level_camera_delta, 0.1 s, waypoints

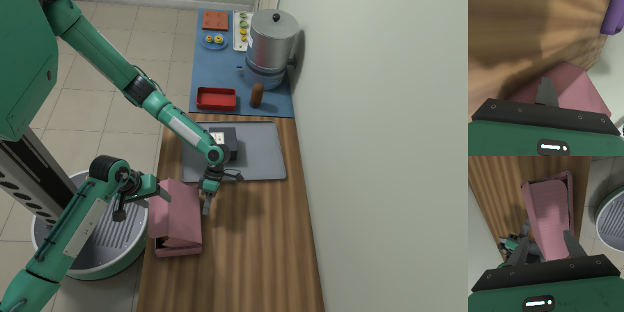R -155 834 364, 40 91 5, -91 41 -11, 66. L -7 991 401, -15 67 -72, -14 -74 -66, 0. Base. Camera 1043, 8 84 54, 100 -9 0

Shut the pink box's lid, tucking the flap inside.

R503504502500500499500 L500500500 B500500500
